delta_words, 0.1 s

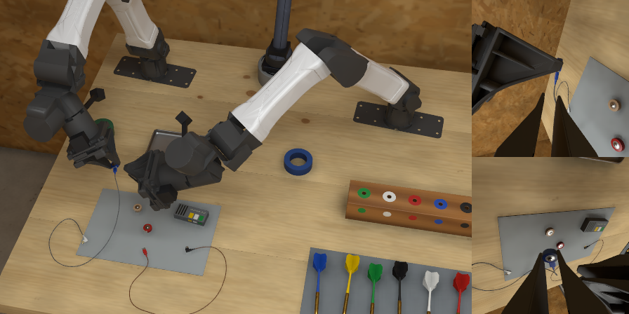R -280 1073 900, 41 86 -32, 91 -37 17, 17. L -236 1056 864, -91 40 10, 40 91 -4, 15. Camera 1172, -2 76 64, 100 3 0

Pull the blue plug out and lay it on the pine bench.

R close 10 L left 3 down 4 away 1 tipaway 1 open 1
